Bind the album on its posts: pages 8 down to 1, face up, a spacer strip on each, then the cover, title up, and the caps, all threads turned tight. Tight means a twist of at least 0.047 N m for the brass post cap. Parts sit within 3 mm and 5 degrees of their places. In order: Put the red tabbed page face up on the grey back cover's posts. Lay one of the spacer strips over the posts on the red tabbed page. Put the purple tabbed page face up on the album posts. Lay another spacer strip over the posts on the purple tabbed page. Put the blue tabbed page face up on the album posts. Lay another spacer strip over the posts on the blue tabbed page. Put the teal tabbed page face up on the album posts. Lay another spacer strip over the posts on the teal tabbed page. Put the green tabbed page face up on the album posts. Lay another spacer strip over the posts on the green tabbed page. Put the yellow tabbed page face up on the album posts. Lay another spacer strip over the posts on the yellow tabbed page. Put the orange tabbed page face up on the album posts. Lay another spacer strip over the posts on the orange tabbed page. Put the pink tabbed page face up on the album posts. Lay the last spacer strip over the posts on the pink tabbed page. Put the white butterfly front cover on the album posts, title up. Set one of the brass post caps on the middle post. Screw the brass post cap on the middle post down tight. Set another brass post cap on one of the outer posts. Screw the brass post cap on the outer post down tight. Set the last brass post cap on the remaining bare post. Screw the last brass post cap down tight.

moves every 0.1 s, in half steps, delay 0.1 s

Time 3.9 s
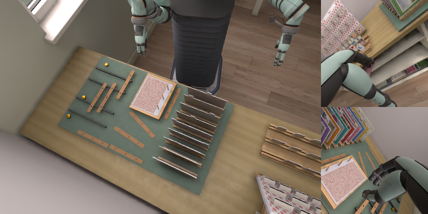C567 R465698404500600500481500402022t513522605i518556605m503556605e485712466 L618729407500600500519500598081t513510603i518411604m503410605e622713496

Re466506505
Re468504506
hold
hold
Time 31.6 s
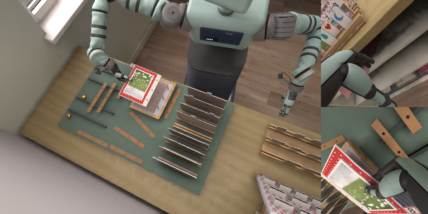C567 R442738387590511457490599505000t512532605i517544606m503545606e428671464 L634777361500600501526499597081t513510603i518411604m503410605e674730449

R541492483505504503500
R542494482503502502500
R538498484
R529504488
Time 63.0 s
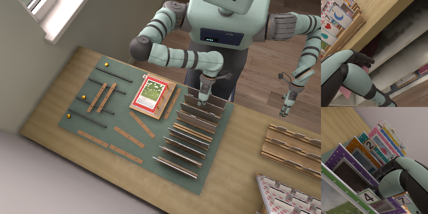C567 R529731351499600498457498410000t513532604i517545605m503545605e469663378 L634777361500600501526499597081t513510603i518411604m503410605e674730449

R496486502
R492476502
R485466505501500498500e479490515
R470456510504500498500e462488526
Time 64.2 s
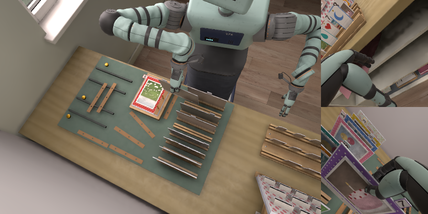C567 R499709360505600507457509410000t513532604i517545605m503545605e439657409 L634777361500600501526499597081t513510603i518411604m503410605e674730449

R424478527510512485500
R430490525509518482500
R439498521511522479500
R445504520510524476500
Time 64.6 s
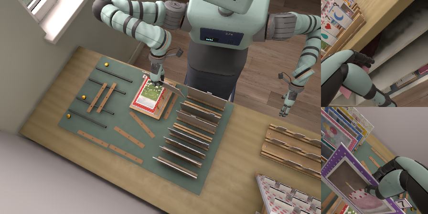C567 R482704365517598513450520415000t513532604i517545605m503545605e429661429 L634777361500600501526499597081t513510603i518411604m503410605e674730449

R445506520509526475500
R446508522509526475500
R446508522510526476500
R447508521512526474500
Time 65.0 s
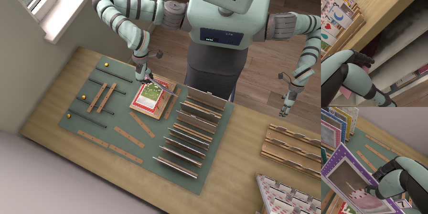C567 R470706370538591515441536428000t513532604i517545605m503545605e426666442 L634777361500600501526499597081t513510603i518411604m503410605e674730449

R448510519510526473500
R447510521509526475500
R448508522509526475500
R447510524509526475500
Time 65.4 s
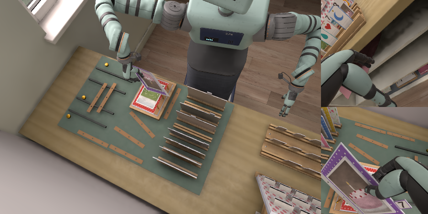C567 R459708374559580512437554444000t513532604i517545605m503545605e426669453 L634777361500600501526499597081t513510603i518411604m503410605e674730449

R447510524509526475500
R448508522510526473500
R449510520510526473500
R454514521509526475500
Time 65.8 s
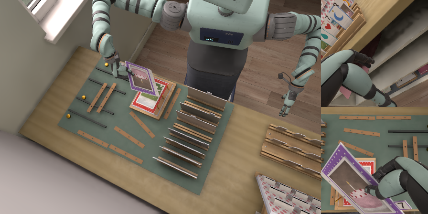C567 R448710378576565503441570461000t513532604i517545605m503545605e427670461 L634777361500600501526499597081t513510603i518411604m503410605e674730449

R460516522510526476500
R468524520512524474500t500511496m501495497
R479532518510524473500
R492538516509526475500e501510513
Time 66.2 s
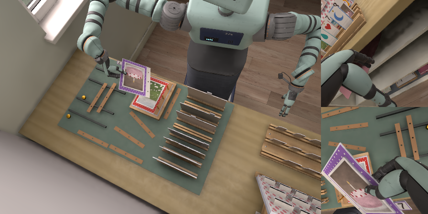C567 R439714382587549492451584478000t513532604i517545605m503544605e428671465 L634777361500600501526499597081t513510603i518411604m503410605e674730449

R502544515509526475500
R509550515509526475500
R510552514509526475500
R510550514510526476500
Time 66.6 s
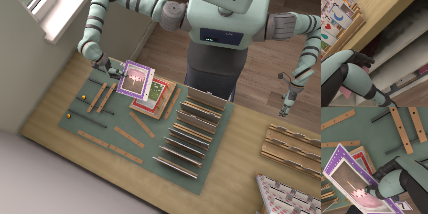C567 R439724384592532477466594492000t513532604i517545605m504544605e428672467 L634777361500600501526499597081t513510603i518411604m503410605e674731449

R510546514509524478500
R509540513507520481500
R508530510505516484500
R507520507505510489500
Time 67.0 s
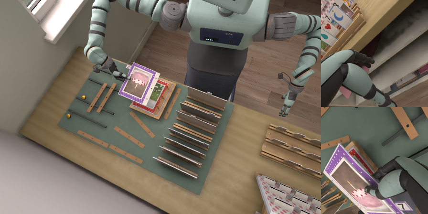C567 R440734386591518462483598504000t513532604i517545605m504544605e428673467 L634777361500600501526499597081t513510603i518411604m503410605e674731448

R504510505502506494500
R503502502
hold
hold
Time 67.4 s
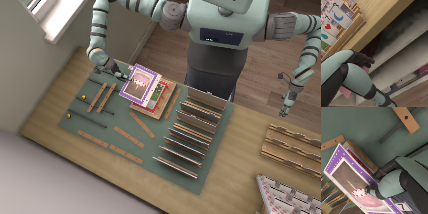C567 R441738387589513457489599506000t513532604i517545605m504544605e428673467 L634777361500600501526499597081t513510603i518411604m503410605e674731448

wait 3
R502496501
hold
hold
R509496496
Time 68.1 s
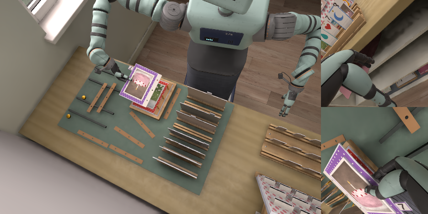C567 R441738387590513457488599506000t513532604i517545605m504544605e428673467 L634777361500600501526499597081t513510603i518411604m503410605e674731448

R519496493496500502500
R529494488493500503500
R540494482491500504500
R541498481492498502500
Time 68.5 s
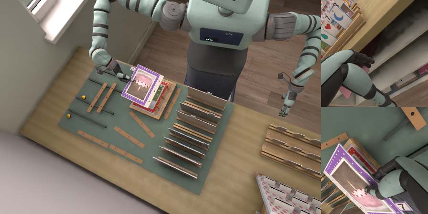C567 R445737385589513457487599504000t513532604i517545605m504544605e428673467 L634777361500600501526499597081t513510603i518411604m503410605e674731448

R537500483
R528504489499500502500
R518508495
R508510498
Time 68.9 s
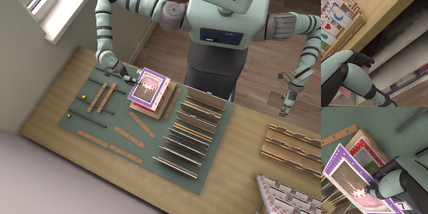C567 R453738381590513457486599500000t513532604i517545605m504544605e427673465 L634777361500600501526499597081t513510603i518411604m503410605e674731448

R503508502
R502508501
R502510501
R501510503
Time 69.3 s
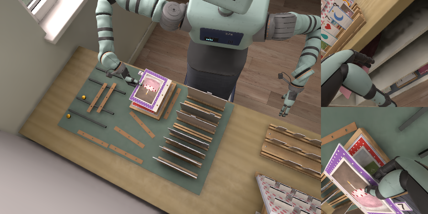C567 R454741381589513457486599500000t513532604i517545605m504544605e427673464 L634777361500600501526499597081t513510603i518411604m503410605e674731448

R501510503
R502506501
R502502501
R502500501
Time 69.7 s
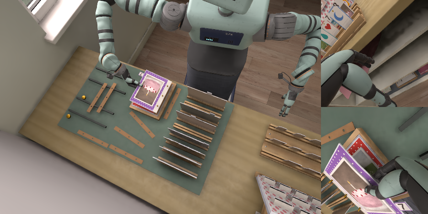C567 R454743381589513457486599500000t513532604i517545605m504544605e426674462 L634777361500600501526499597081t513510603i518411604m503410605e674731449

hold
hold
R499500502
R499506502
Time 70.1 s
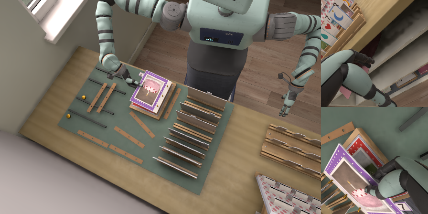C567 R454744381589513457486599500000t513532604i517545605m504544605e426674462 L634777361500600501526499597081t513510603i518411604m503410605e674731449

R502514501
R502520501
R499520502
R502512501
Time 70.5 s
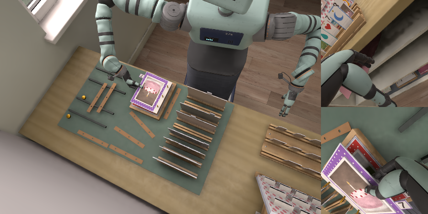C567 R454748381589513457486599500000t513532604i517545605m504544605e425674460 L634777361500600501526499597081t513510603i518411604m503410605e674731448

R502504501
hold
hold
R503498502502500504500t500509497i500495498m500497499
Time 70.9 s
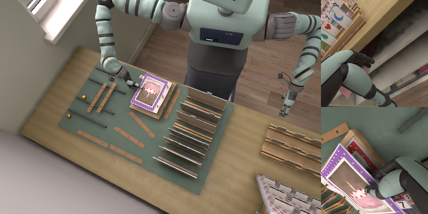C567 R453749381589513457486599500000t513532604i517545605m504544605e425675459 L634777361500600501526499597081t513510603i518411604m503410605e674731448

R503496502506500509500t500503499i500498499m500499499
R504494500513502517500t500499500i500501500m500501500
R504494498517502525500t500499500i500501500m500501500
R506494499520500529500t500498500i500502500m500502500
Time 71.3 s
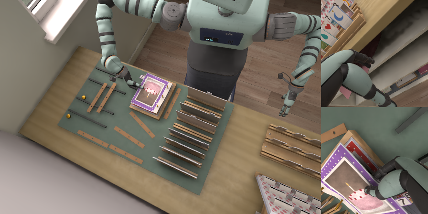C567 R454750381587524458476597507003t513531604i517546605m504546605e425674460 L634777361500600501526499597081t513510603i518411604m503410605e674731449

R506496499520500532500t500498500i500503500m500502500
R503496499521502534500t500494500i500506500m500507500
R502498501521502534500i500506500m500507500
R499500502518500535500t500497500i500505500
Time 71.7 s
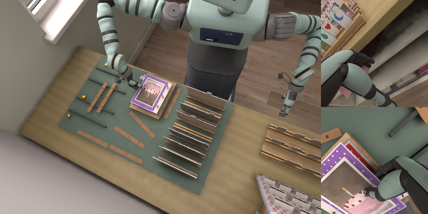C567 R454750381578551463454586522011t513527604i518550605m504550605e425673459 L634777361500600501526499597081t513510603i518411604m503410605e674731448

R495500504516500534500t500499500
R491500506516500534500
R486498508515500536500
R479496511517500537500
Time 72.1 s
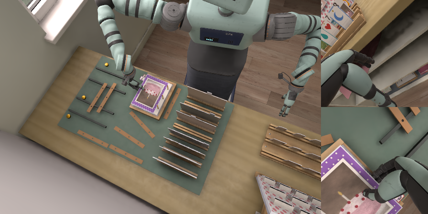C567 R452751382561574471434568532017t513525604i518554605m504554605e424673454 L634777361500600501526499597081t513510603i518411604m503410605e674731449

R474492515518500535500
R472484515516500534500
R472480515514500530500
R480480513509500523500
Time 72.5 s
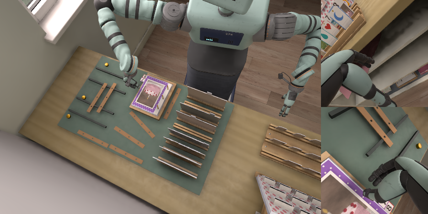C567 R445750385540590481419544539017t513525604i518554605m504554605e424673450 L634777361500600501526499597081t513510603i518411604m503410605e674731449

R487484509508500514500
R494490506
hold
hold
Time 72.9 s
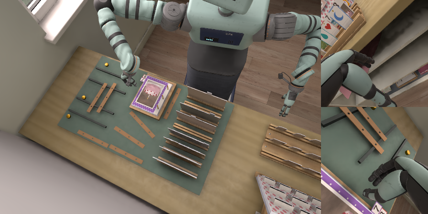C567 R442748386531594485415535541017t513525604i518554605m504554605e424673448 L634777361500600501526499597081t513510603i518411604m503410605e674730449

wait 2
Rt500499500i500502500
Rt500492501i500510502m500493495
Rt500479502i498523502m501484481
Rt500470500i496529499m501483467
Rt500473497i495524496m502491465
Rm501497479
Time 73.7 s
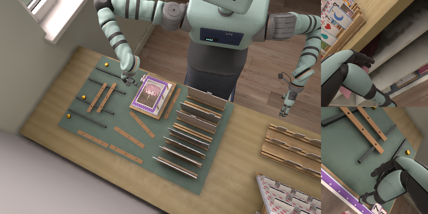C567 R442748386531594485415535541038t513507607i516575607m504538586e424673448 L634777361500600501526499597081t513510603i518411604m503410605e674730449

Rt500492498i499506498
Rm500500496
hold
hold
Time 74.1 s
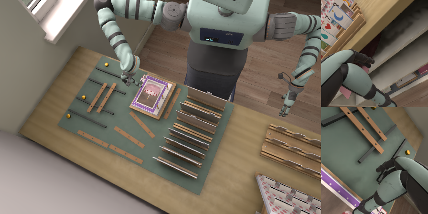C567 R442748386532594485415535541060t513490603i513589604m505536565e424673448 L634777361500600501526499597081t513510603i518411604m503410605e674730449

hold
R489498498502500504500t500508500i499490499
R473498495502500508500t500512497i499483491
R448498489506500513500t500515490i500483487
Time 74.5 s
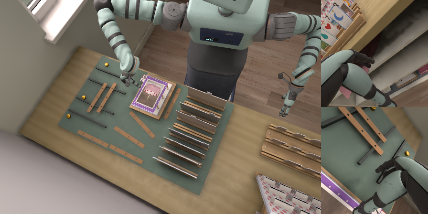C567 R440748386530594486415533541053t513494604i512582604m505536562e424673448 L634777361500600501526499597081t513510603i518411604m503410605e674730449

R426498482509500520500t500513487i501489489
R409498476511500524500t500511490i501490495
R400498475512500526500t501511495i501491499
R406498476512500526500t501510498i501495500
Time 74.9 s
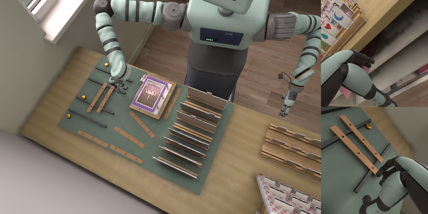C567 R423748381516598493411517543027t513511592i513565592m505536562e423675444 L634777361500600501526499597081t513510603i518411604m503410605e674730449

R417498478511500524500t501505499i501496500
R440496486507500519500i500498500
R464496494502500511500
R482496498500500507500t500501500
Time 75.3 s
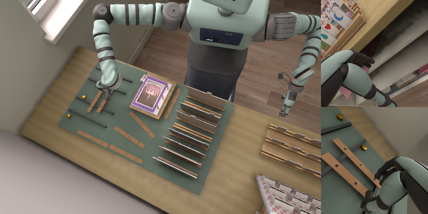C567 R406748378502600500410501544018t514517590i514560592m505536562e423677437 L634777361500600501526499597081t513510603i518411604m503410605e674730449

Rt499499500i500498500
Rt500502499i501496498m500500498
Rt500501500i500501500m500501500
R502498501i500502500
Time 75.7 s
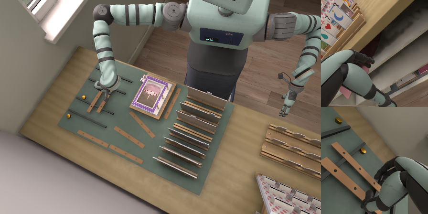C567 R405748377499600501410499544016t514518590i514557591m505536562e423677436 L634777361500600501526499597081t513510603i518411604m503410605e674730449

R502504501m500500501
R502512501
R499524502498500499500
R499536502
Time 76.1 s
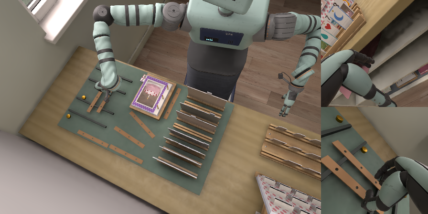C567 R405751377500600500410499543017t514519590i514560591m505537562e423678436 L634777361500600501526499597081t513510603i518411604m503410605e674730449

R501540503
R501538503
R502528501
R502518501
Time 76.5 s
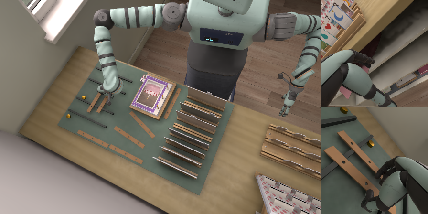C567 R405760377500600500410500543017t514519590i514560591m505537562e422681433 L634777361500600501526499597081t513510603i518411604m503410605e674730449

R501510503
hold
R502498501
hold
hold
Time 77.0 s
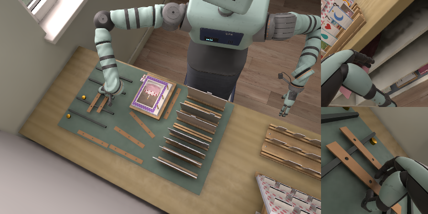C567 R405762377500600500410500543017t514519590i514560591m505537562e422682432 L634777361500600501526499597081t513510603i518411604m503410605e674730449

hold
Rt500505500i500495500
hold
Rt501504500
Rt501502500i501495500
hold
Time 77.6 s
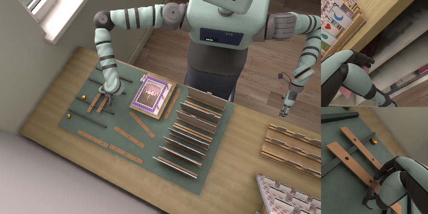C567 R405762377500600500410500543010t514523591i514555591m505536562e422682432 L634777361500600501526499597081t513510603i518411604m503410605e674730449

Rt500502500i500495500
Rt500499500i500499500
Rt500501499i500498499m500500499
Rt500502498i501498498m500500497
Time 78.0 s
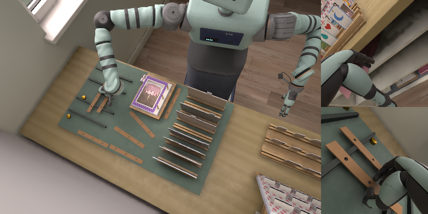C567 R405762377500600500410500543008t515524591i515552592m505536562e422682432 L634777361500600501526499597081t513510603i518411604m503410605e674730449

Rt500504498i501496498
Rt500504499m500500497
Rm500500497
hold
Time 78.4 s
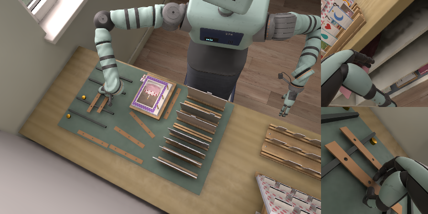C567 R405762377500600500410500543008t515524590i515552591m505537559e422682432 L634777361500600501526499597081t513510603i518411604m503410605e674730449

Rm500500497
hold
hold
Rm500501498
hold
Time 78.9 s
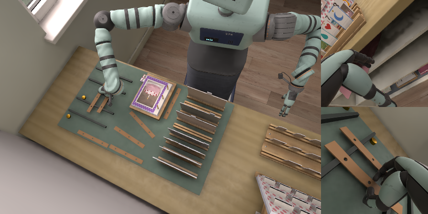C567 R405762377500600500410500543008t515524591i515552591m505537555e422682432 L634777361500600501526499597081t513510603i518411604m503410605e674730449

hold
R499496502
R499494502
R502486501
R503478502
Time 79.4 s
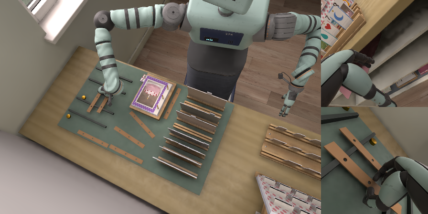C567 R404762377500600500410500543008t515524591i515552591m505538554e422682432 L634777361500600501526499597081t513510603i518411604m503410605e674730449

R509468501
R522462499498500499500
R542462498
R563466497498500499500e504484493
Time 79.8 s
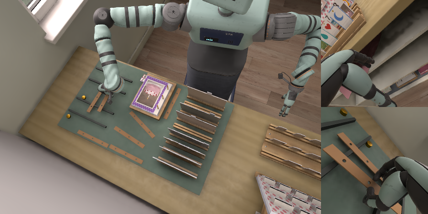C567 R408755377500600499410501543008t515524591i515552591m505538554e423680434 L634777361500600501526499597081t513510603i518411604m503410605e674730449

R586472495497500498500e505486484
R601476493494500498500
R607478492494500498500
R610478491495500497500
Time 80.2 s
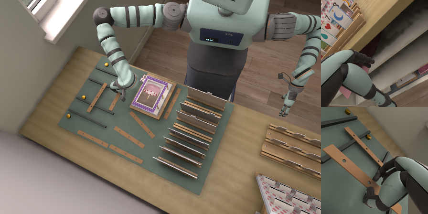C567 R427749375501600495410503543008t515524591i515552591m505538554e423677432 L634777361500600501526499597081t513510603i518411604m503410605e674731449

R611480492495500497500
R611478492
R610480494497500498500
R609480493495500497500
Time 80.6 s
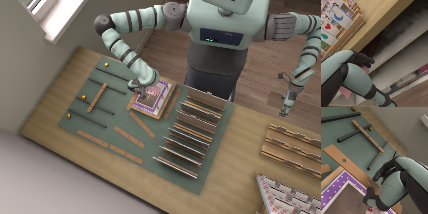C567 R451745373501600492410505543008t515524591i515552591m505538554e426677421 L634777361500600501526499597081t513510603i518411604m503410605e674731449

R606482493495500497500
R599486494495502497500
R579494495
R556498497498500496500e528504456
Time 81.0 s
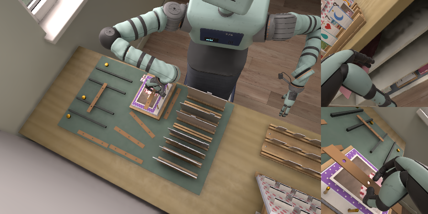C567 R473742372502599488410508543008t515524591i515552591m505538554e433677405 L634777361500600501526499597081t513510603i518411604m503410605e674731449

R532502499e518496476
R513504501
hold
hold
